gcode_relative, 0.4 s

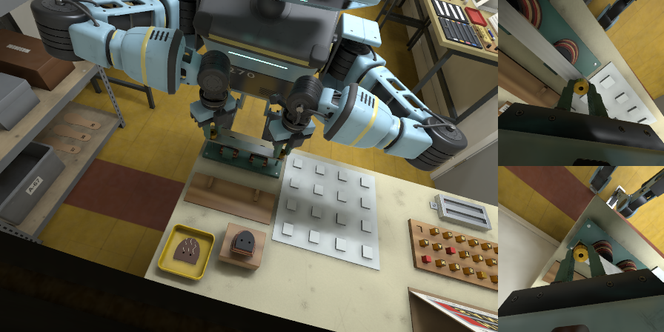R 343 -73 81, -1 0 -100, -77 64 0, 25. L 343 140 84, 1 2 -100, -55 84 1, 25. Base. Camera 794 61 650, -55 0 -84, -23 96 15

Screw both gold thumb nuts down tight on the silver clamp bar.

T1 G91 G1 X0.0 Y0.0 Z0.0 A-0.3 B-0.3 C-51.2 S16.3
T2 G91 G1 X-0.7 Y0.0 Z-0.3 A-0.5 B0.7 C-51.5 S16.3
